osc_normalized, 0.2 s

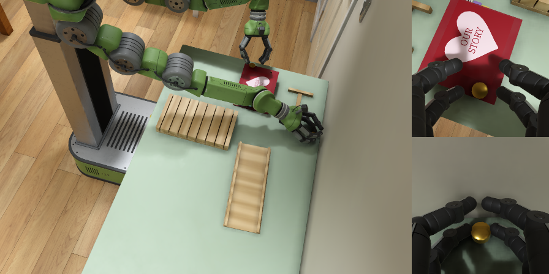R 885 -108 28, 91 -1 -42, -1 -100 0, 5, tips 19 -11 144, 18 9 143, -18 18 146, -18 -18 146. L 596 97 106, 17 -53 -83, -95 -31 0, 40, tips 18 28 147, 18 -28 147, -18 -27 146, -18 28 147. Base. Camera 627 -961 1219, -9 51 -85, 96 26 6

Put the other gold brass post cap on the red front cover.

[0.000, 0.000, 0.000, 0.000, 0.000, 0.000, 0.96, 0.000, 0.000, 0.000, 0.000, 0.000, 0.000, 0.000, 0.000, 0.000, 0.000, 0.000, 0.000, 0.000, 0.000, 0.000, 0.000, 0.000, 0.000, 0.37, 0.000, 0.000, 0.000, 0.000, 0.000, 0.000, 0.000, 0.000, 0.000, 0.000, 0.000, 0.000, 0.000, 0.000, 0.000]
